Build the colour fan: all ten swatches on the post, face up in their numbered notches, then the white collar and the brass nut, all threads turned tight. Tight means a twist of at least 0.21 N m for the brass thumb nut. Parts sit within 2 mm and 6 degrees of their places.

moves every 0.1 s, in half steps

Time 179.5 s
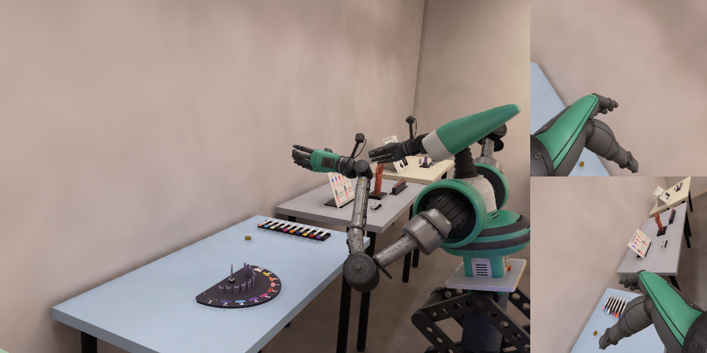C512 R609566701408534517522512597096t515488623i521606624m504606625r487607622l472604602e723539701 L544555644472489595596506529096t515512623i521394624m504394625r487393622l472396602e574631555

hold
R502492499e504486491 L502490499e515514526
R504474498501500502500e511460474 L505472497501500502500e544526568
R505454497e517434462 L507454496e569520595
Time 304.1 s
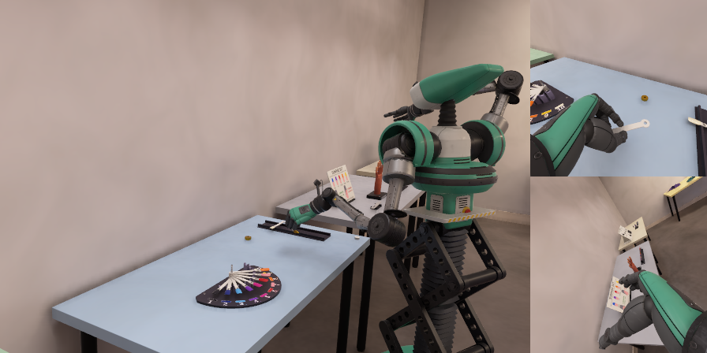C512 R648533787422534553560512579096t515488623i521606624m504606625r487607622l472604602e749494726 L531643697474582550592504540001t515465624i516443626m506456569r490459562l479460556e604615607

L438502374498426501500e538516517
L436502375498424501500e526520529
L436500375497422499500e510522542
L434500376497420499500e492522551
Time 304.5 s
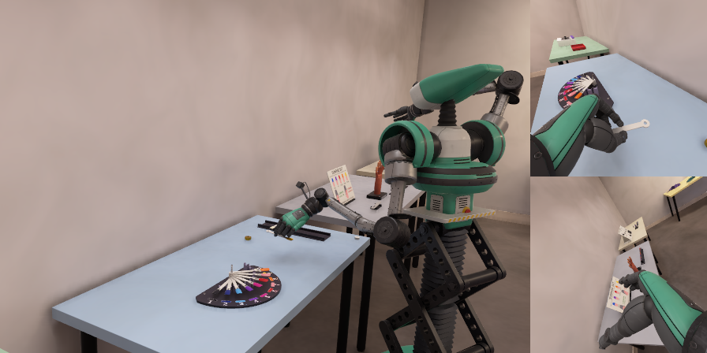C512 R648534787422534553560512579096t515488623i521606624m504606625r487607622l472604602e749494726 L518644671453583530560504580001t515465624i516443626m506456569r490459562l479460556e610618611

L434500376497416499500e476518557
L435500378499414498500e459514564
L434500379499412498500e441508569
L433500377499410498500e423498569
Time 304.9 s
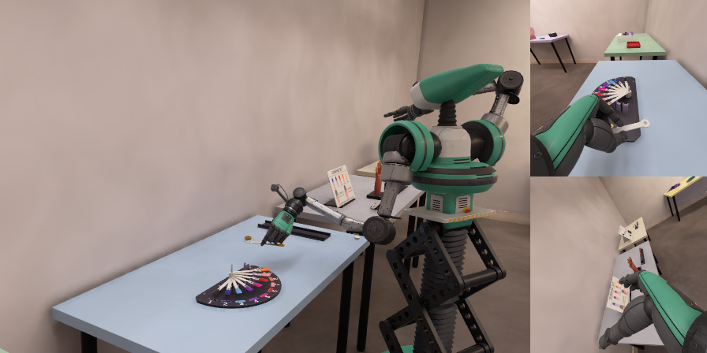C512 R648534787422534553560512579096t515488623i521606624m504606625r487607622l472604602e749494726 L504644645445584499504504600001t515465624i516443626m506456569r490459562l479460556e603621623

L433502382499412498500e409484567
L436508389499416498500e400470560
L447512406500426500500e404460549
L461516428500442500500
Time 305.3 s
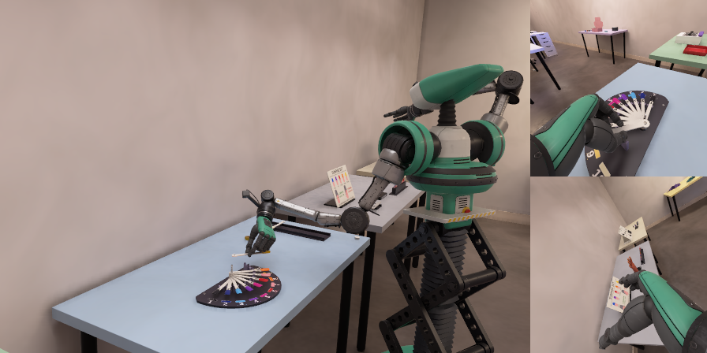C512 R648534787422534553560512579096t515488623i521606624m504606625r487607622l472604602e749494726 L492646624454584470452505587001t515465624i516443626m506456569r490459562l479460556e584616635

L475514456500464500500
L490510480499482498500
L497504495500494500500
hold
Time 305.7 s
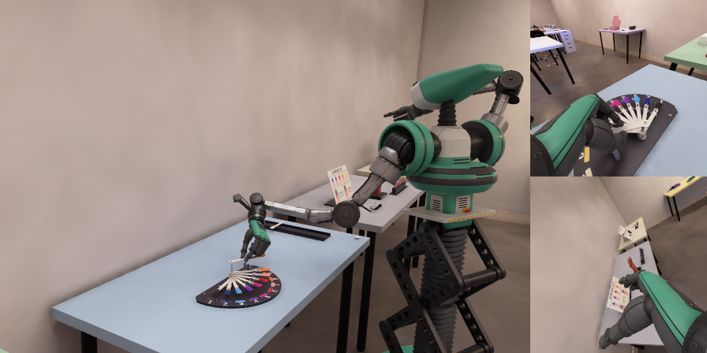C512 R648534787422534553560512579096t515488623i521606624m504606625r487607622l472604602e749494726 L490648619459584465442505581001t515465624i516443626m506456569r490459562l479460556e577612638

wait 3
L500500500
hold
hold
L500506500498496496500
L501510502495492494500
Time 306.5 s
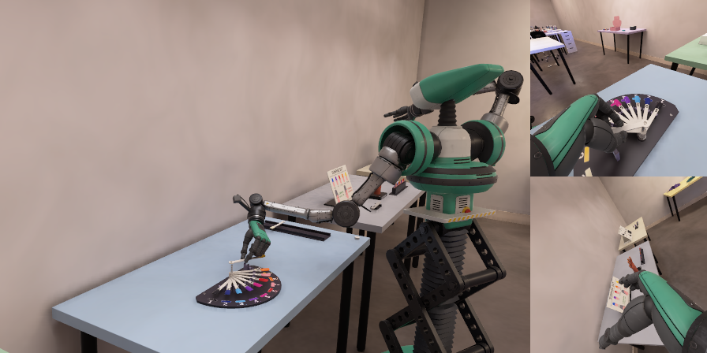C512 R648534787422534553560512579096t515488623i521606624m504606625r487607622l472604602e749494726 L490649619460584464441506580001t515465624i516443626m506456569r490459562l479460556e576611639

L501510502495492496500
L500508500
L501508497499498498500
L500508496
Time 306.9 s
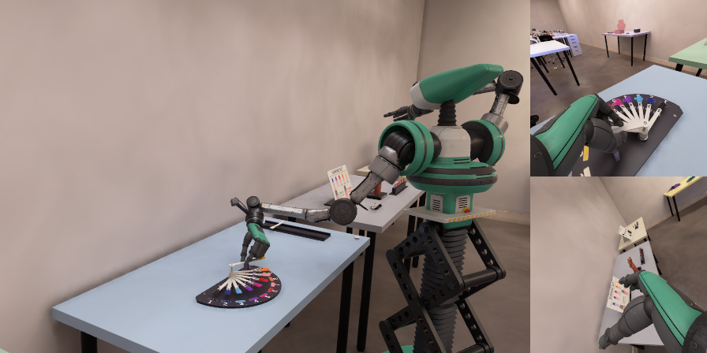C512 R648534787422534553560512579096t515488623i521606624m504606625r487607622l472604602e749494726 L490651619463584461438509578001t515465624i516443626m506456569r490459562l479460556e574610640

L501510497
L499510498
L500506500
L500502500
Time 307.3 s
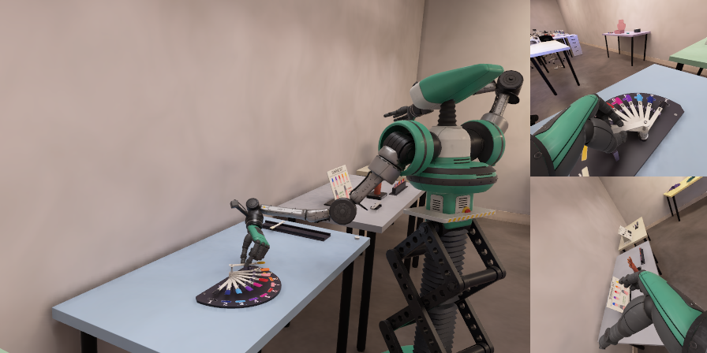C512 R648534787422534553560512579096t515488623i521606624m504606625r487607622l472604602e749494726 L490652619463584461438509578001t515465624i516443626m506456569r490459562l479460556e574610641

Lt502497500l500500499
hold
hold
hold
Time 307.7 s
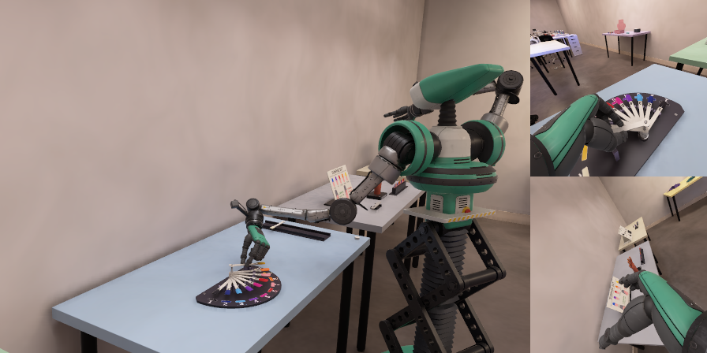C512 R648534787422534553560512579096t515488623i521606624m504606625r487607622l472604602e749494726 L490652619463584461438509578001t515466625i516443626m506456569r490459562l479460555e574610641

hold
L500498500
L501496497
hold
